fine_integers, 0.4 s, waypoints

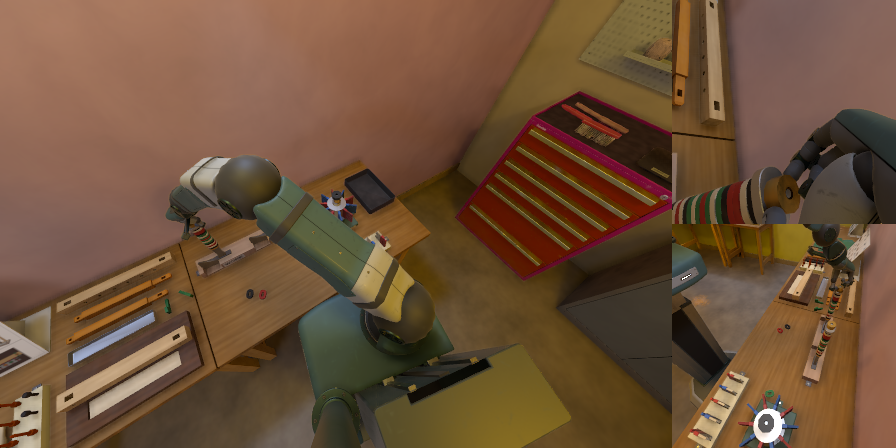R 579 470 291, 18 -11 -98, 54 84 0, 15, tips 17 25 106, 17 66 107, 7 43 74. Base. Camera 5 151 978, 51 -18 -84, -33 -94 0
57949,47004,29077,8188,28161,-830,1468,1737,2485,10605,1744,6567,10732,652,4339,7409,0,0,0

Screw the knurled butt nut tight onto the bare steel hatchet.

57638,47326,29077,17379,28008,1776,0,1809,3141,10395,1897,5896,10510,654,4344,6881,7,1,-1
